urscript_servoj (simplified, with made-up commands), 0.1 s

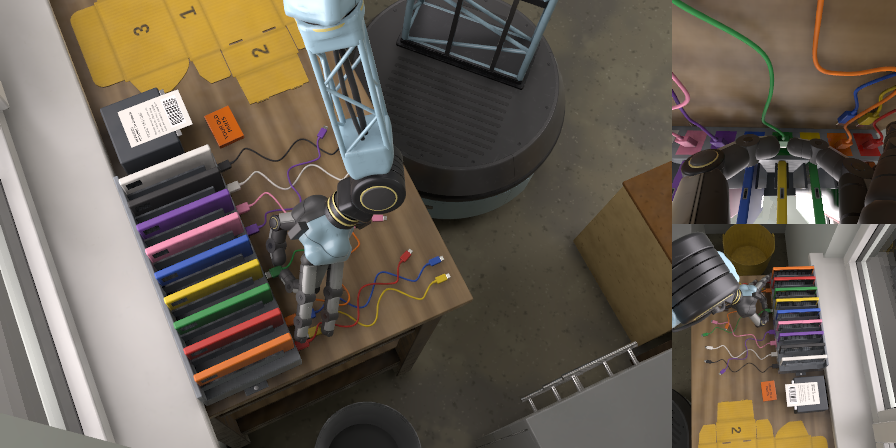R joints 22 62 25 112 54 -48 -119, 764 -119 775, 48 -41 -78, 68 73 3, 8, tips 0 -17 158, 30 126 156, 0 14 161, -30 126 156. Torso joints 564. Camera 1074 108 2052, -31 -13 -94, -38 92 0
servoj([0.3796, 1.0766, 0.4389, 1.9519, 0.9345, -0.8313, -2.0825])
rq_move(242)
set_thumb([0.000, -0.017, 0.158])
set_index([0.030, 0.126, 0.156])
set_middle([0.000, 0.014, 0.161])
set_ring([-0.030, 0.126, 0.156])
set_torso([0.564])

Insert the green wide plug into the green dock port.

servoj([0.3811, 1.0798, 0.4370, 1.9461, 0.9294, -0.8268, -2.0824])
rq_move(255)
set_thumb([0.000, 0.001, 0.146])
set_middle([0.000, -0.015, 0.140])
set_ring([-0.030, 0.126, 0.155])
